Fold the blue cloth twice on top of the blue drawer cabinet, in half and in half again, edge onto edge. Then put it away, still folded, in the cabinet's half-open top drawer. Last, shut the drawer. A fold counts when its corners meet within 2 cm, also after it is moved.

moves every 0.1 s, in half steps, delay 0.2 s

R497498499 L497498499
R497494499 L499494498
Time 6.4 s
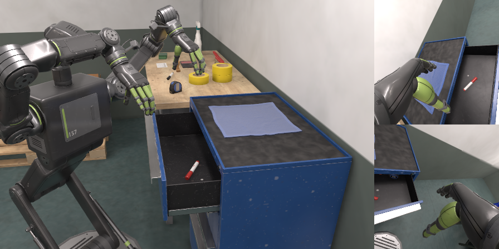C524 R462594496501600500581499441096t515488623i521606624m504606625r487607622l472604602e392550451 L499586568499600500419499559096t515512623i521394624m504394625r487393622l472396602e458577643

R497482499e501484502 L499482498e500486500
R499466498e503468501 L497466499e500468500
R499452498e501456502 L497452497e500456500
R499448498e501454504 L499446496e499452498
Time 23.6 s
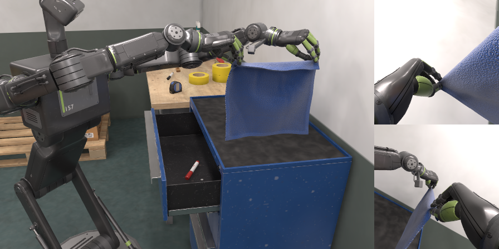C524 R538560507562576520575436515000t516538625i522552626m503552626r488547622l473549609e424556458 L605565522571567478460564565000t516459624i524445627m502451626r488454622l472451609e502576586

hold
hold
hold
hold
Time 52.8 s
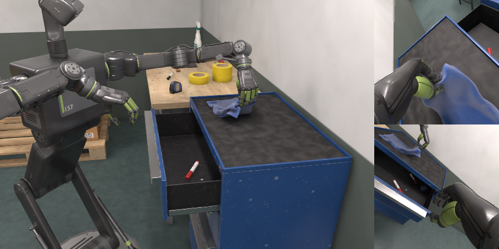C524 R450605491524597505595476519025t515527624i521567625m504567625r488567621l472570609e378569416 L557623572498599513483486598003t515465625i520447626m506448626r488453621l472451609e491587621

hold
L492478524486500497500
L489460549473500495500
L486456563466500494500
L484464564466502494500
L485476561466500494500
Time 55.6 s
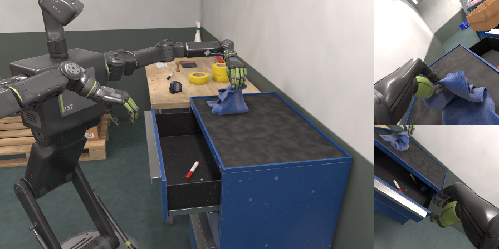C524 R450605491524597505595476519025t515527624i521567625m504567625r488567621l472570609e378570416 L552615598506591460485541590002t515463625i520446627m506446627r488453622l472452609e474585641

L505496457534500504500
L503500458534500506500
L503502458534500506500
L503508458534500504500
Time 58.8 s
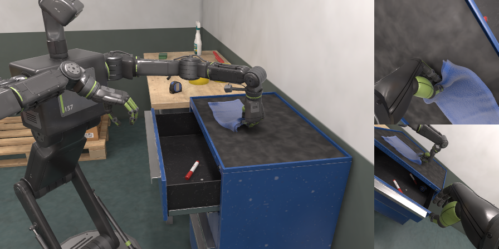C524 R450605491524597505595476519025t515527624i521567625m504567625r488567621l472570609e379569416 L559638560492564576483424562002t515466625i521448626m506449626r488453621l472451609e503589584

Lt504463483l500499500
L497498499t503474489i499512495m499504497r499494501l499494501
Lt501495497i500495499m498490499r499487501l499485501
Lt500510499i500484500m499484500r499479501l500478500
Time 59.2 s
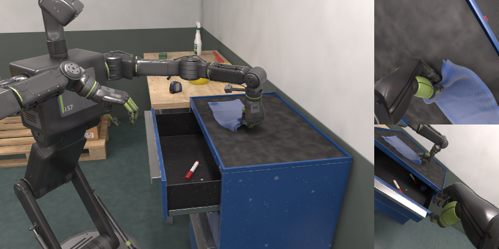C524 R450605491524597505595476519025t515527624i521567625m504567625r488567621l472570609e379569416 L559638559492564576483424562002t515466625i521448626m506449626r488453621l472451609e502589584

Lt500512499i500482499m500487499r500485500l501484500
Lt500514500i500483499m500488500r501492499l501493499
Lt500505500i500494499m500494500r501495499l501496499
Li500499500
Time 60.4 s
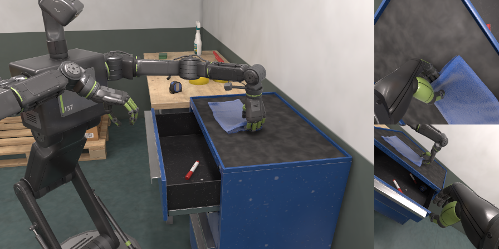C524 R450605491524597505595476519025t515527624i521567625m504567625r488567621l472570609e379569416 L559638555494574567482434573033t515477624i521430625m504429625r488429622l473427609e502589586

L501486476463502499500
L500484483465502498500
L499478492464502496500
L495458510463502499500e489498549
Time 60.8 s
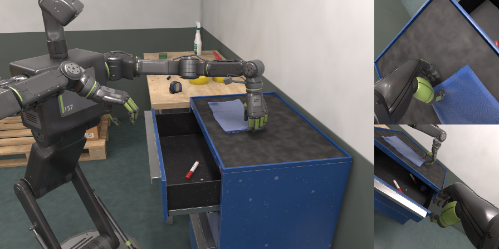C524 R450605491524597505595476519025t515527624i521567625m504567625r488567621l472570609e379569416 L560636548496589545483455588033t515477624i521430625m504429625r488429622l473427609e502591592

L492444531466500500500e482490560
L487454561472500500500m500501500
L479476585480500499500
L476494599484500498500
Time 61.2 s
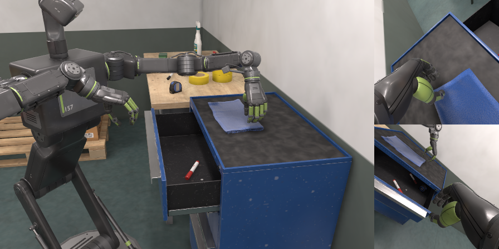C524 R450605491524597505595476519025t515527624i521567625m504567625r488567621l472570609e379569416 L560628551497598520483480596033t515477624i521430625m504429625r488429622l473427609e499591603

L474502604487500499500
L474506606489500500500
L474506604491500499500
L474506606490500497500
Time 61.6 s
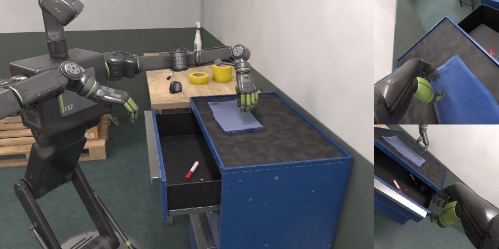C524 R450605491524597505595476519025t515527624i521567625m504567625r488567621l472570609e379569416 L555628572498600509483491598032t515477624i521430625m504430625r488429622l473427609e490591622

L474506606489500498500
L474506606489500498500
L475506604490500497500
L479512596491500499500
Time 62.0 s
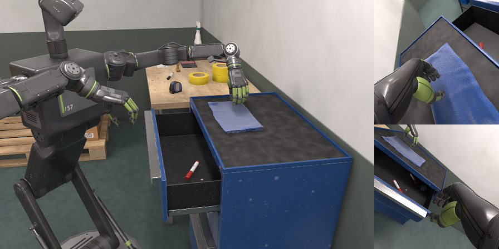C524 R450605491524597505595476519025t515527624i521567625m504567625r488567621l472570609e378569416 L550629595500600501483499599032t515477624i521430625m504430625r488429622l473427609e479587636

L480520587494500500500
L484526575496502500500
L487528561497500499500
L492520535
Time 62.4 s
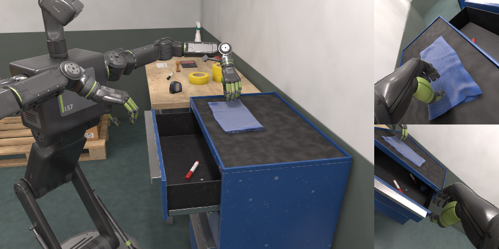C524 R450605491524597505595476519025t515527624i521567625m504567625r488567621l472570609e378570416 L546633615501600494483506598032t515477624i521430625m504430625r488429622l473427609e471583643

L495506510500500500500
hold
hold
hold
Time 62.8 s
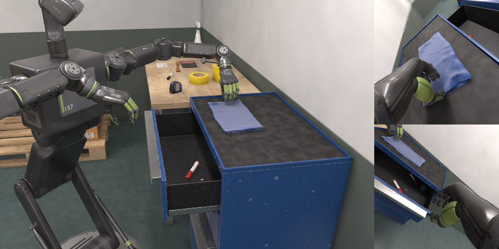C524 R450605491524597505595476519025t515527624i521567625m504567625r488567621l472570609e378570416 L545637622501600493483507598032t515477624i521430625m504430625r488429622l473427609e470582643

hold
L498510501t500505500i500494500m500494500r500494500l500494500
L498524501
L497528499m500495500
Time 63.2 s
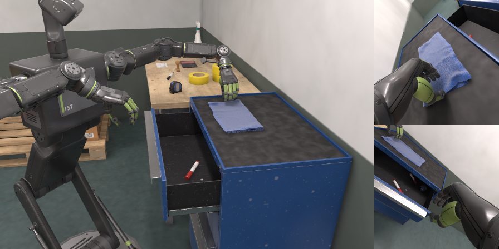C524 R450605491524597505595476519025t515527624i521567625m504567625r488567621l472570609e378570416 L545637621501600493483507598033t515477624i521429625m504430625r488429622l473427609e470582643

L497524499t500502500
L496512500
hold
hold
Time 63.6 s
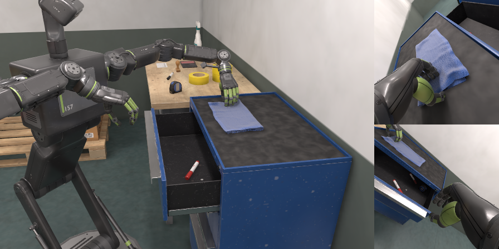C524 R450605491524597505595476519025t515527624i521567625m504567625r488567621l472570609e378570416 L545643622501600493483507598043t515482624i521424625m504424625r487423622l472421609e471583643

Li501500501
Lt501496501i501504501m500504501r500505500l500505500
Lm500504500
Lt500495500i500506500m500505500r500505500l500505500
Lt500494500i500507500m500505500r500505500l500505500
Lt500494499i500507499m500505500r500505500l500505500
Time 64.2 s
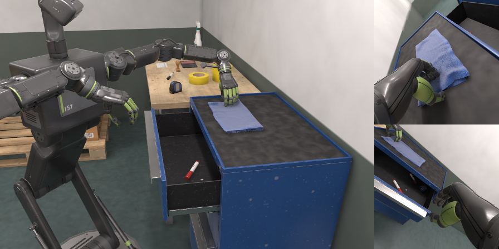C524 R450605491524597505595476519025t515527624i521567625m504567625r488567621l472570609e378569416 L545642622501600493483507598040t515481625i521426626m504426626r487427622l472425609e471583643

Lt500495500i500508499m500505500r500505500l500505500
Lt500495500i500507500m500505500r500505500l500505500
Lt500496500m500505500r500505500l500505500
Lt500495500i500506500m500504500r500505500l500505500
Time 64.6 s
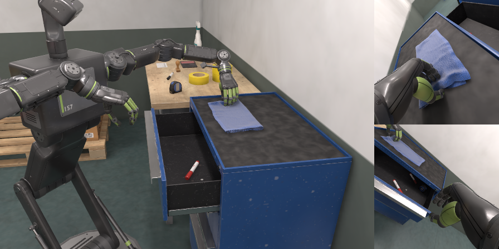C524 R450605491524597505595476519025t515527624i521567625m504567625r488567621l472570609e378569416 L545643621501600492483508598027t515475624i521432625m504432625r488433622l472431609e471583643

Lt500495500i500508499m500505500r500505500l500505500
Lt500495500i500508499m500505500r500505500l500505500
Lt500495499i500507499m500504500r500505500l500505500
Lt500494499i500507499m500504500r500505500l500505500
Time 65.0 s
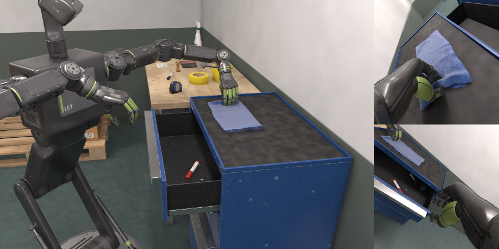C524 R450605491524597505595476519025t515527624i521567625m504567625r488567621l472570609e379569416 L545642621502600492483508598016t515469625i521438626m504438625r487439622l472437609e471583643

Lt500494500i500502500m500504501r500505500l500505500
Lm500504501r500505500l501505500
Lt500493500m500505500r500506500l501505500
Lt501490497i500506498m500503498
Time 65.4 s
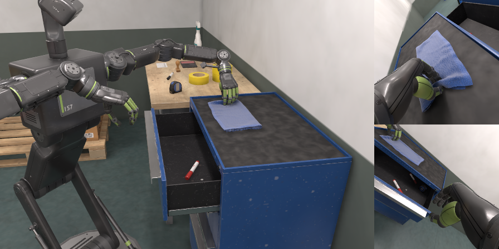C524 R450605491524597505595476519025t515527624i521567625m504567625r488567621l472570609e379569416 L545642621502600492483508598009t515467625i521443626m504442625r487444622l472443609e471583643

Lt502477491i499514495m500507496r500504499l500503500
Lt504466484i498520492m500511495
Lt504463482i498522491m500512495
hold
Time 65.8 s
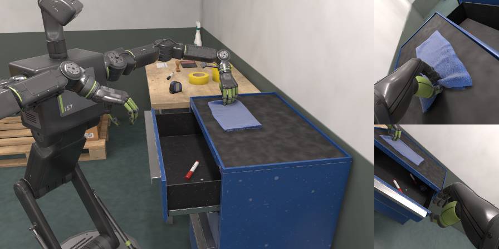C524 R450605491524597505595476519025t515527624i521567625m504567625r488567621l472570609e379569416 L545642621502600492483508598006t515464625i521443626m504443625r487450622l473449609e471583643

hold
L497500499503502501500
L498480488510502503500
L500456477517500504500
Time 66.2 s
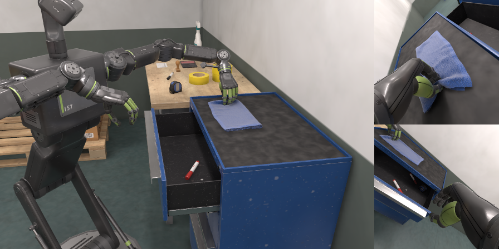C524 R450605491524597505595476519025t515527624i521567625m504567625r488567621l472570609e379569416 L545642621502600492483508598003t515463625i521445626m503444625r487450622l472450609e471583643

L500440468520500503500
L503436463522500502500
L504440454523500504500
L505444445523500504500t504464482r500501500
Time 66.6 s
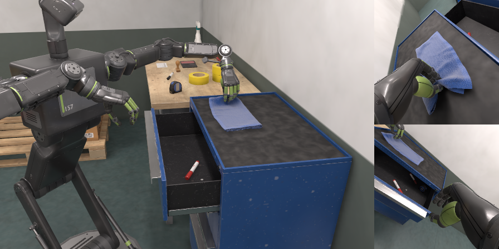C524 R450605491524597505595476519025t515527624i521567625m504567625r488567621l472570609e378570416 L546635618499600502484497599003t515463625i522445626m503445625r487451622l472450609e471583643

L507450435523500504500
L509454428523500504500e549516455
L509458428523500504500e553510443
L507460433522500502500e548502445
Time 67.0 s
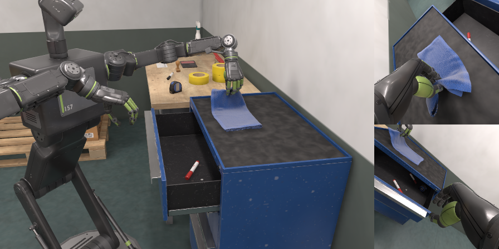C524 R450605491524597505595476519025t515527624i521567625m504567625r488567621l472570609e378570416 L548623607497598519484480597003t515463625i522445626m503445625r487451622l472450609e478586637

L503474456513500501500l500501500
hold
hold
L497498503500500500500
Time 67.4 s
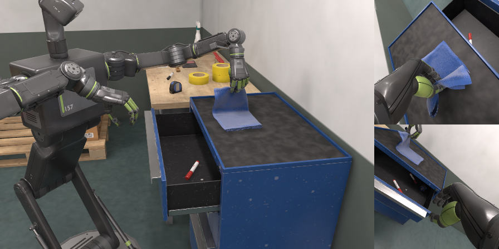C524 R450606491523597505595476519025t515527624i521567625m504567625r488567621l472570609e378569416 L550616594495594533485466593003t515463625i522446626m503446625r487452622l472450609e487587627

hold
hold
hold
hold
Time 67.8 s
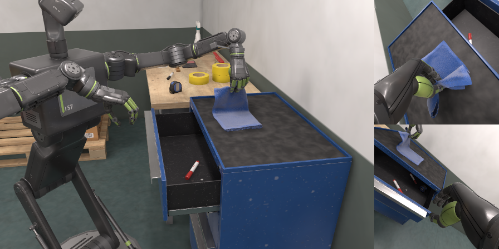C524 R450605491524597505595476519025t515527624i521567625m504567625r488567621l472570609e379569416 L550616594494594533485466593003t515463625i522446626m503446625r487452622l472451609e487587627

L499506470515500501500
L504514443530498499500
L507520429534498500500
L507522429534498500500
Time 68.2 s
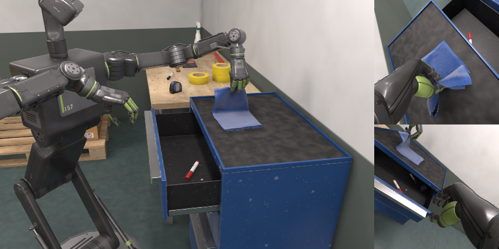C524 R450605491524597505595476519025t515527624i521567625m504567625r488567621l472570609e378569416 L550616594494594534484465592003t515463625i522446626m503446625r487452622l472451609e488587625

L505526436532498500500
L505528445530498501500
L505532451526498501500
L504534455523498500500
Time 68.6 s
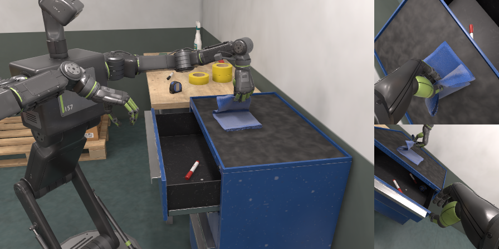C524 R450606491523597505595476519025t515527624i521567625m504567625r488567621l472570609e378569416 L552621578493581559484441579002t515463625i522446626m503446625r487452622l472451609e496589611

L503538458523500500500
L504538460523500500500
L502540461522498502500
L503538463520498501500
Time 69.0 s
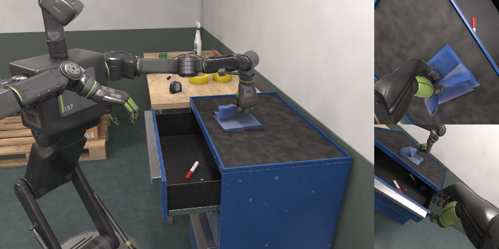C524 R450605491524597505595476519025t515527624i521567625m504567625r488567621l472570609e379569416 L554629569492568573483427566002t515464625i522446626m503446625r487452622l472451609e500591597

L501522476513500499500
hold
L496496501
L496498501500500500500
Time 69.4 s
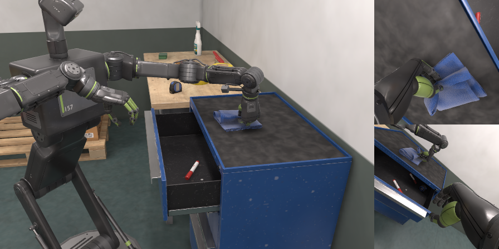C524 R450606491524597505595476519025t515527624i521567625m504567625r488567621l472570609e379569416 L555636562491557581483419555002t515464625i522446626m503446625r487452622l472451609e502593585

L496498501
hold
L497494499
L496480501497500499500
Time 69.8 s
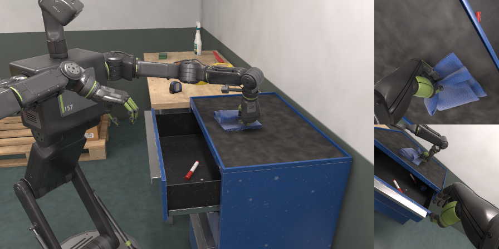C524 R450605491524597505595476519025t515527624i521567625m504567625r488567621l472570609e379569416 L555636563491557581483418555002t515464625i522446626m503446625r487452622l472451609e502594585

L494468502493500498500
L497478497496500500500
L498498490
L498514484504500500500
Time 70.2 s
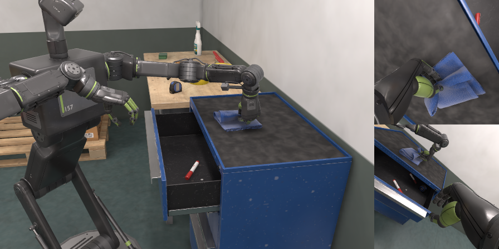C524 R450605491524597505595476519025t515527624i521567625m504567625r488567621l472570609e379569416 L555634562491559581483419557002t515464625i522446626m503446625r487452622l472451609e502592587

L499522485507500502500
L498514490
L499502496502500499500
hold
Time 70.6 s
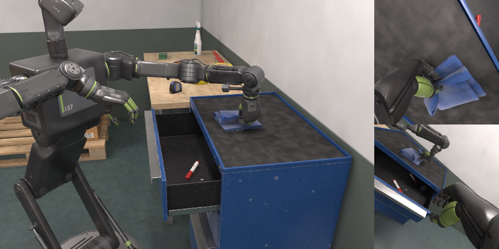C524 R450605491524597505595476519025t515527624i521567625m504567625r488567621l472570609e379569416 L555635560491558581483419556002t515464625i522446626m503446625r487452622l472451609e502593583

hold
hold
hold
L496498500
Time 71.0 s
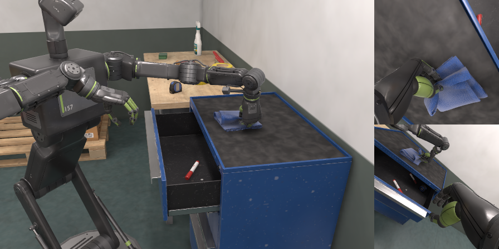C524 R450605491524597505595476519025t515527624i521567625m504567625r488567621l472570609e379569416 L555636560491557581483418555002t515464625i522446626m503446625r487452622l472451609e502593582

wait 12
Lt504464482i498518491l500499500
Lt503476489i498509495m501502498r500494501l499494501
Lt501498497i500494499m501492500r500487501l498484501
Lt502512500i503486500m501488500r500482501l501484500
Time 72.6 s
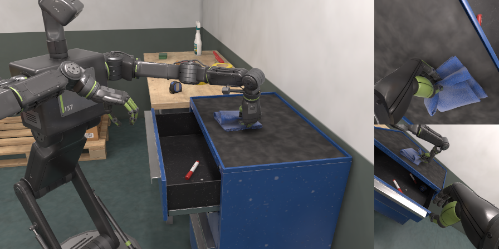C524 R450605491524597505595476519025t515527624i521567625m504567625r488567621l472570609e379569416 L555636560491557581483418555002t514464625i520446626m503446625r487452622l472450609e502593583

Lt501514500i501486500m501487501r501488499l501487499
Lt501514500i501489500m500490500r501492499
Lt500505500i500496500m500496500r500495499l500495499
Li500501500m500499500
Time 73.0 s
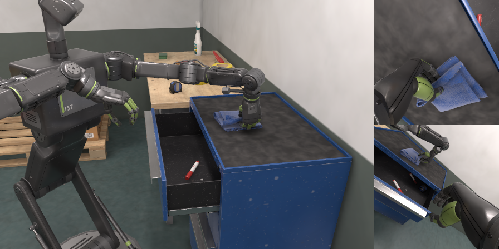C524 R450605491524597505595476519025t515527624i521567625m504567625r488567621l472570609e379569416 L555636560491557582483418555023t515471624i521433625m504434625r487435622l472434610e502593582

Li500502500
Lt500499500
L497496499497500499500
L500496489484502498500
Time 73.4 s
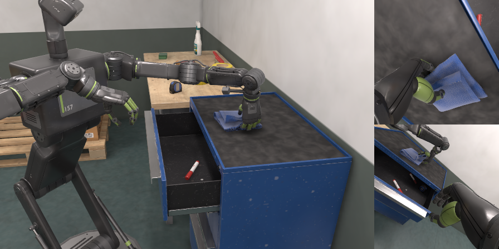C524 R450605491524597505595476519025t515527624i521567625m504567625r488567621l472570609e379569416 L555636560491557582483418555031t515477624i521431625m504430625r487430621l472429609e502593582

L501494480471502496500
L500492478466502496500
L500492477466502496500m500501500
L501494476466502496500
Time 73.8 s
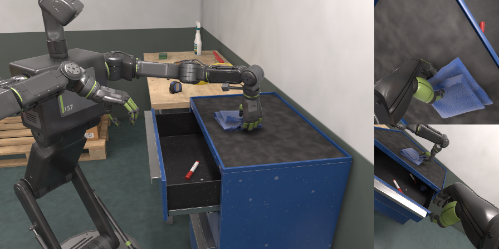C524 R450605491524597505595476519025t515527624i521567625m504567625r488567621l472570609e379569416 L556636556493568573483427567030t515476624i521431625m504430625r487430621l472429609e502594585

L503494473466502496500
L502496471467502498500
L501496470467502498500
L502496471466502496500e495508521
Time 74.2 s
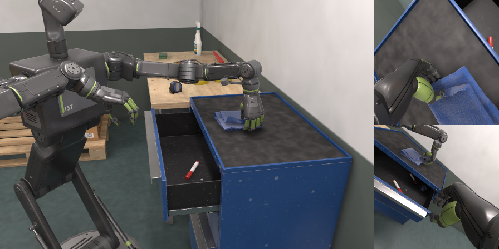C524 R450605491524597505595476519025t515527624i521567625m504567625r488567621l472570609e379569416 L557636550496584553482447583030t515476624i521431625m504431625r487430621l472429609e501595591

L503494473466502496500e494506524
L501492476466502496500
L502486478465500498500
L501472485466500500500
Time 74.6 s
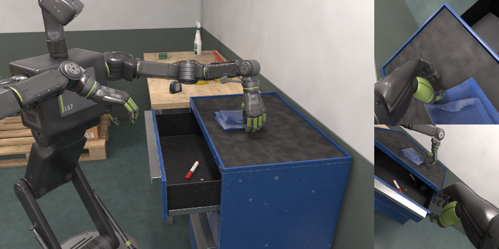C524 R450606491524597505595476519025t515527624i521567625m504567625r488567621l472570609e379569416 L558636543499595531483469594030t515476624i521431625m504431625r487430621l472429609e500597596

L500464494468500501500
L497474497481500501500
hold
L497496499
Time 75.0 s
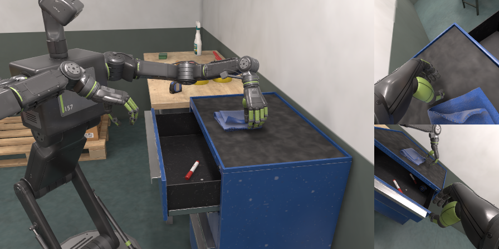C524 R450605491524597505595476519025t515527624i521567625m504567625r488567621l472570609e379569416 L559631539498600508482492598030t515476624i521431625m504431625r487430621l472429609e499599600

hold
L492496507499502498500t500508500i500492500m500492500r500492500l500492500
L478492538497502499500t500512500i500487500m500487500r500488500l500488500
L467488570493502498500
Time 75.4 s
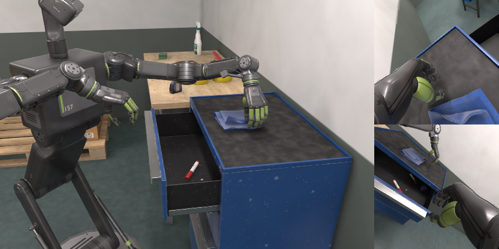C524 R450605491524597505595476519025t515527624i521567625m504567625r488567621l472570609e379569416 L559631539498600507483493598030t515476624i521431625m504431625r487430621l472428609e498599601

L461486583491502499500l500494500
L461494577493502498500r500498500
L472514556496502500500
L482534531
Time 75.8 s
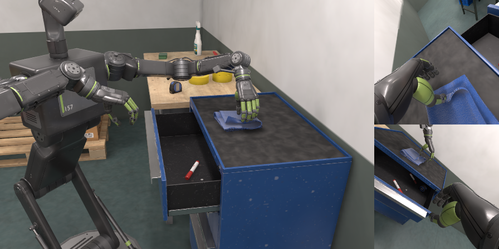C524 R450605491524597505595476519025t515527624i521567625m504567625r488567621l472570609e379569416 L553629553500600502484498599054t515488624i521418625m504418625r487418621l472416609e493599615

L495542504498500501500
L504538488
L509520473
L512502463
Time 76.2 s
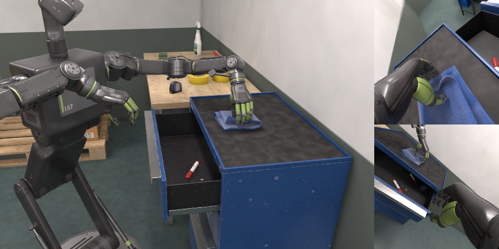C524 R450605491524597505595476519025t515527624i521567625m504567625r488567621l472570609e378569416 L550636559500600500485500599055t515488624i521418625m504418625r487418621l472415609e488600624

L514496458
L515494460502500499500
L516490464504500500500
L515484473507500502500
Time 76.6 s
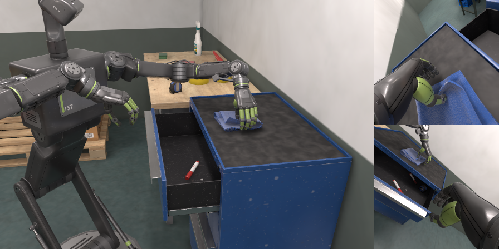C524 R450605491524597505595476519025t515527624i521567625m504567625r488567621l472570609e379569416 L553638551500600500485500599055t515488624i521418625m504418625r487418621l472415609e491603617

L509478496515502501500
L502474523520502501500
L496484540513500501500
L494496545
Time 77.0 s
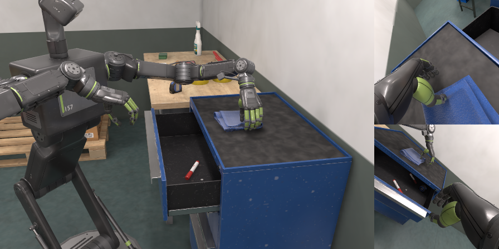C524 R450605491524597505595476519025t515527624i521567625m504567625r488567621l472570609e379569416 L557635548499600508486492599055t515488624i521418625m504418625r487418621l472415609e495602608

L494500530
hold
hold
L497498497
